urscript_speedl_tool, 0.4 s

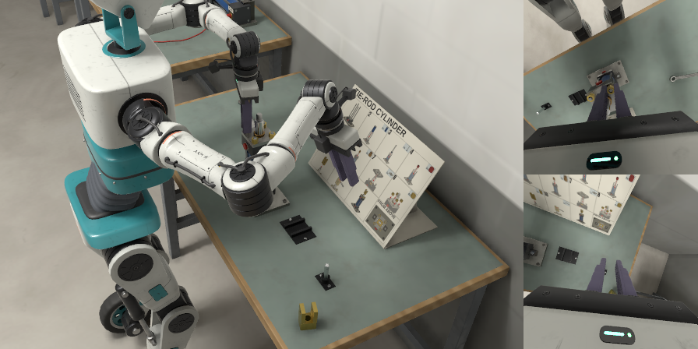R 217 968 1122, 34 94 3, 59 -19 -78, 23. L -36 1031 1415, 0 100 0, -19 0 98, 16. Base. Camera 1278, 0 65 76, 100 -1 0

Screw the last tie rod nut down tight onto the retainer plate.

speedl(in_tool([0.000, 0.000, 0.000, 0.00, 0.00, 0.00]), a=5) # right
rq_move(209) # right
speedl(in_tool([0.000, 0.001, 0.001, -0.01, 0.00, 1.65]), a=5) # left
rq_move(194) # left
set_base([0.000, 0.000, 0.000])
